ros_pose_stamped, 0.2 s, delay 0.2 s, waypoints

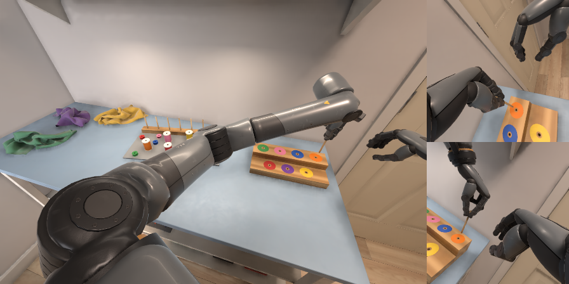R 758 -81 179, 23 44 -87, 71 53 46, 23, tips 17 27 123, 25 66 125, 6 66 125, -14 67 121. L 751 53 176, 3 -1 -100, -95 30 -3, 0, tips 17 -39 124, 24 -51 125, 6 -52 125, -13 -40 65. Base. Head 41 40. Camera 115 56 548, 58 50 -64, 66 -75 0
right_pose: {position: {x: 0.7581, y: -0.0810, z: 0.1795}, orientation: {x: 0.412, y: 0.873, z: 0.259, w: 0.011}}
right_gripper: {position: 0.0225}
right_thumb: {thumb_x: 0.0169, thumb_y: 0.0270, thumb_z: 0.1233}
right_index: {index_x: 0.0253, index_y: 0.0662, index_z: 0.1246}
right_middle: {middle_x: 0.0056, middle_y: 0.0658, middle_z: 0.1247}
right_ring: {ring_x: -0.0144, ring_y: 0.0670, ring_z: 0.1212}
left_pose: {position: {x: 0.7510, y: 0.0534, z: 0.1761}, orientation: {x: -0.593, y: 0.805, z: -0.012, w: 0.007}}
left_gripper: {position: 0.0000}
left_thumb: {thumb_x: 0.0170, thumb_y: -0.0390, thumb_z: 0.1241}
left_index: {index_x: 0.0238, index_y: -0.0511, index_z: 0.1249}
left_middle: {middle_x: 0.0056, middle_y: -0.0516, middle_z: 0.1251}
left_ring: {ring_x: -0.0131, ring_y: -0.0402, ring_z: 0.0647}
base: {forward: 0.0000, left: 0.0000, turn_left: 0.000}
head: {pan: 0.715, tilt: 0.697}

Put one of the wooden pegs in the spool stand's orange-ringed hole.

right_pose: {position: {x: 0.7578, y: -0.0812, z: 0.1787}, orientation: {x: 0.415, y: 0.872, z: 0.261, w: 0.009}}
right_gripper: {position: 0.0220}
right_thumb: {thumb_x: 0.0171, thumb_y: 0.0278, thumb_z: 0.1234}
right_index: {index_x: 0.0254, index_y: 0.0667, index_z: 0.1246}
right_middle: {middle_x: 0.0056, middle_y: 0.0666, middle_z: 0.1248}
right_ring: {ring_x: -0.0149, ring_y: 0.0668, ring_z: 0.1212}
left_pose: {position: {x: 0.7515, y: 0.0533, z: 0.1771}, orientation: {x: -0.593, y: 0.805, z: -0.013, w: 0.007}}
left_gripper: {position: 0.0005}
left_thumb: {thumb_x: 0.0166, thumb_y: -0.0409, thumb_z: 0.1237}
left_index: {index_x: 0.0239, index_y: -0.0501, index_z: 0.1244}
left_middle: {middle_x: 0.0056, middle_y: -0.0510, middle_z: 0.1250}
left_ring: {ring_x: -0.0131, ring_y: -0.0403, ring_z: 0.0650}
head: {pan: 0.701, tilt: 0.699}
